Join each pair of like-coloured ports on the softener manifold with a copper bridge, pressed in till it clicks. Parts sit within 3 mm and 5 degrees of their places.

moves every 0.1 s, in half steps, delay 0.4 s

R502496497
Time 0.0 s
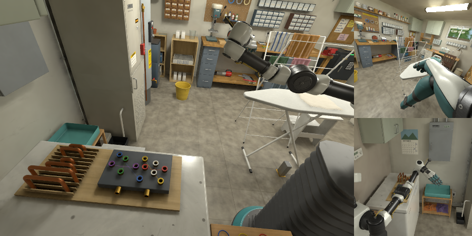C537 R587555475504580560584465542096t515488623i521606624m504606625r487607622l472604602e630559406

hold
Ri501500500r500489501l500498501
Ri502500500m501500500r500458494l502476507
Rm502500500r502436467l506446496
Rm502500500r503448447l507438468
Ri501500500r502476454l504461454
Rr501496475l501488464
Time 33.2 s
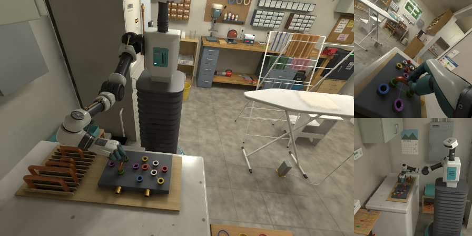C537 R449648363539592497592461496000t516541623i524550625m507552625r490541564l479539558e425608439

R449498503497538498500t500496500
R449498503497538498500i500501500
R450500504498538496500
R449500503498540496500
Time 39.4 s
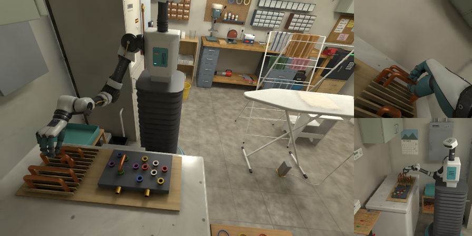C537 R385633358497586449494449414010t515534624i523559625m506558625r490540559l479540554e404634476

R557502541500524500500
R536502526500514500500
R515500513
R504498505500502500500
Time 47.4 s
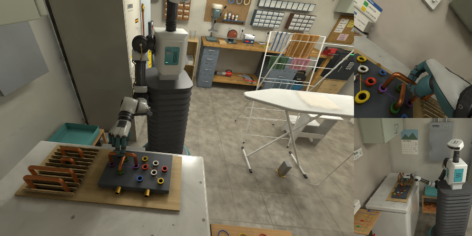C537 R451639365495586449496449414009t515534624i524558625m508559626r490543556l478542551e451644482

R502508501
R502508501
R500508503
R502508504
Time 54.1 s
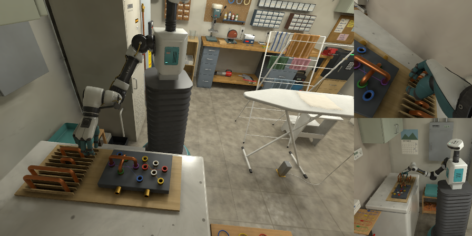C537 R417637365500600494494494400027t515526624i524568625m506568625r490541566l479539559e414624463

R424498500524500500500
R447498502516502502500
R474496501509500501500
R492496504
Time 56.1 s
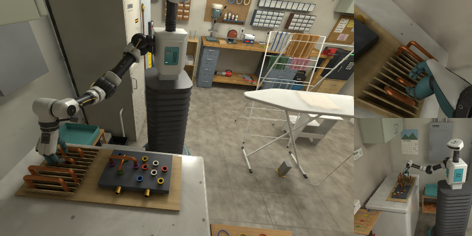C537 R386651366501597525494526404027t515526624i524568625m506568625r490541566l479539559e410611452

R505538511
R503530510
R501516508
hold
hold
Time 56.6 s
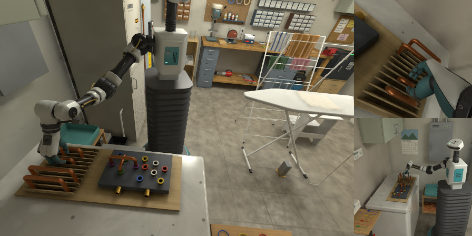C537 R386656367501597526494526404027t515526624i524568625m506568625r490541566l479539559e410613453

hold
hold
Rt500505500i500495500m500495500
hold
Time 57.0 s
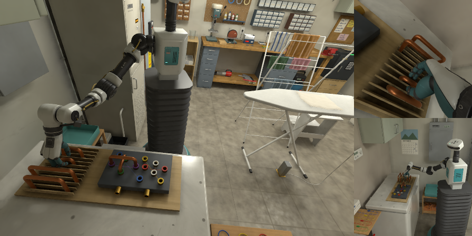C537 R386658367501597525494526403027t515526624i524568625m506568625r490541566l479539559e410614454

Ri500495500m500495500
Rt500504500i500494500m500495500
Ri500495500m500495500
Rt500503500i500494500m500495500
Rt500501500i500499500m500495500
Rt500504499i499497499m500498499
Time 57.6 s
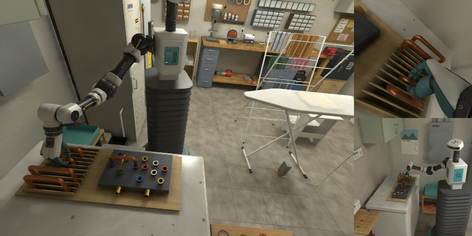C537 R386658367501597525494526403018t515530624i524563625m506563625r490541566l479539559e410614454

Rt501513496i498494497m500495497r500500498l500500498
Rt502521492i498490496m499492495r500500497
R502488504t502522492i498489496m499491495l501500497
R502472504t502522492m499490495r500500497
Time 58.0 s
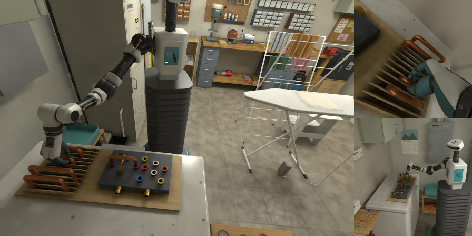C537 R386658367501597525494525403012t515531625i524559626m506558626r490541566l479539559e410614454

R502446501t502521492r500500497l501501498
R502422501i498489496l500500498
R502402501r500500497l500500498
R500390503
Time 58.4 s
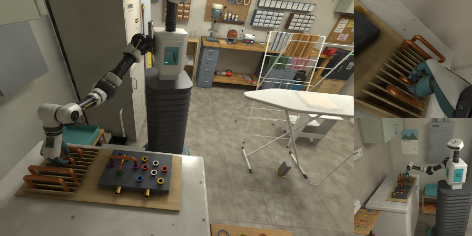C537 R386658367502597526494526404009t515534624i524558625m506558625r490541563l479539557e410614454

R510392503500498500500r500501497l500501498
R525404503500492500500
R546430501501484498500
R562460500501472498500r500501498l500501498
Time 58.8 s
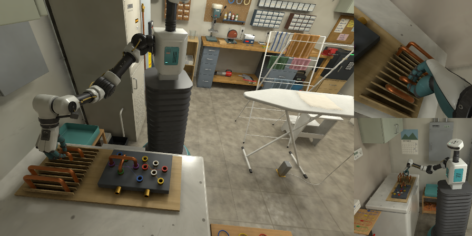C537 R386645367501597525494525403009t515534624i523558625m506558625r490540560l479540555e408610453

R576484497500464500500
R586494497500460500500
R590494498500462500500r499501499
R592496499500462500500
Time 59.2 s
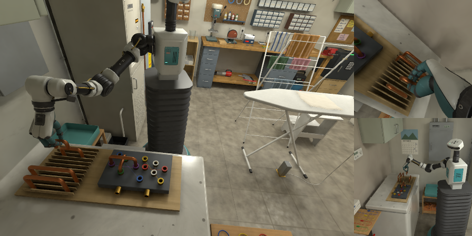C537 R390627367500597525499525403009t515534624i523558625m506558625r490541558l479541553e408605449

R592496499500460500500
R592496499500460500500
R592496499500460500500
R592496499500462500500
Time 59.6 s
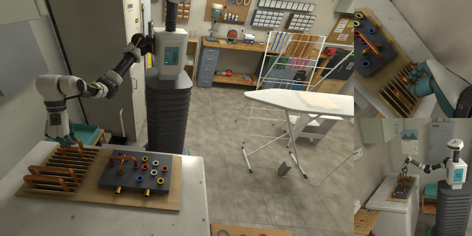C537 R405626366494597525523525406009t515534624i523558625m506558625r490542556l478542551e415608446

R590496498500462500500
R590496501501462498500
R590496501501460498500
R589496499500460500500
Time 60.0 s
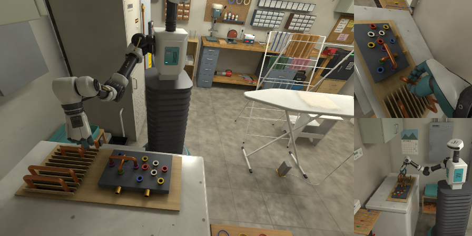C537 R422626365487597522547526415009t515534624i523558625m506558625r490543556l478542551e426610443

R590496498500462500500
R592496499500462500500
R590496501500460500500
R589496499498460499500
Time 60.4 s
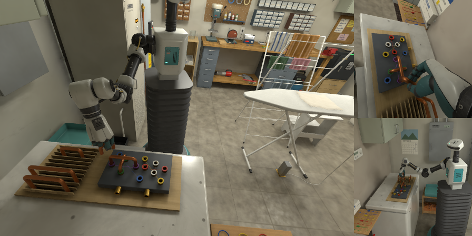C537 R440626364482597519567526431009t515534624i523558625m506558625r490543556l478542551e438610439

R590496501498460499500
R589494499498462499500
R589496499500462500500
R587496498500462500500
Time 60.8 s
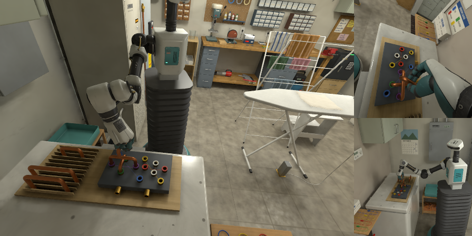C537 R457626364478597513583526451009t515534624i523558625m506558625r490543556l478542551e451607437

R579508500500464500500
R563524501500472500500
R543550501500482500500
R523574502
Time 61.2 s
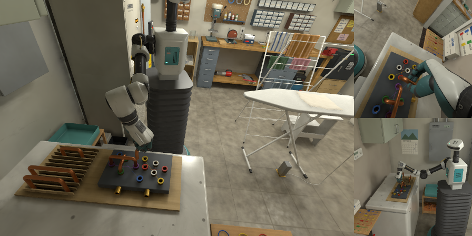C537 R476626362475597506594525478009t515534624i523558625m506558625r490543556l478542551e465601434

R507580505
R500566503
R500538503
hold
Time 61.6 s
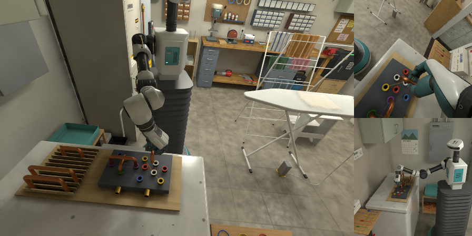C537 R487631362475597502596526494009t515534624i523558625m506558625r490543556l478542551e470598435

R502500504
hold
hold
hold
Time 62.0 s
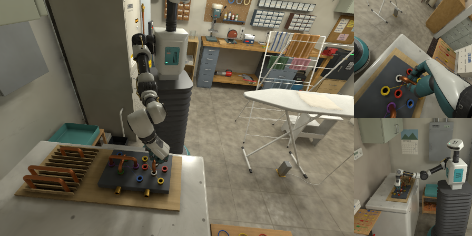C537 R487644362475597502597526494009t515534624i523558625m506558625r490543556l478542551e470602436

R503498502500500503500
R503502502500500507500
R505506503501498508500
R505510503
R503508502500500503500
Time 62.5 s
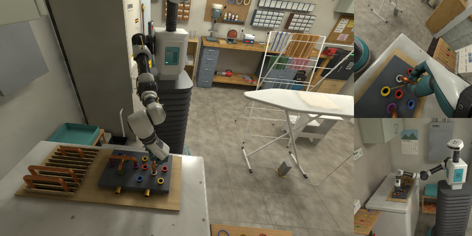C537 R487645362475597502597525494009t515534624i523558625m506558625r490543556l478542551e470603437

R500508503t501521492m500491496
R500508503
R502510504
R502510504
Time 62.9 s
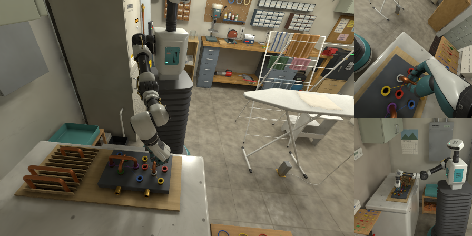C537 R488647362471596503595529495009t515534624i523558625m506558625r490543556l478542551e472601436

R502508504
R502506501
hold
R500498503
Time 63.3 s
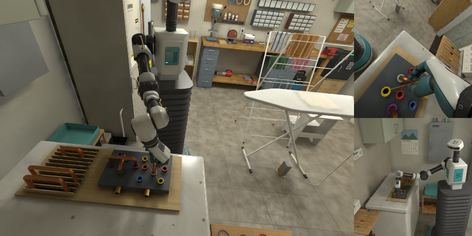C537 R488649362470595502595530494009t515534624i523558625m507558625r490543556l478542551e472601437

hold
hold
Rt501516495i499492497m499493497
Rt500505498i500497499m500497499
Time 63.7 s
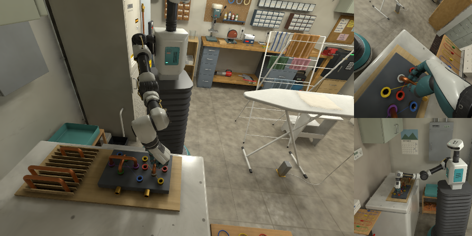C537 R488650362470595502595530495009t515534624i523558625m507558625r490543556l478542551e472601436

Rt500499500i500501500m500501500
Rt500497500i500503500m500503500
Rt500497500i499504500m500504500
hold
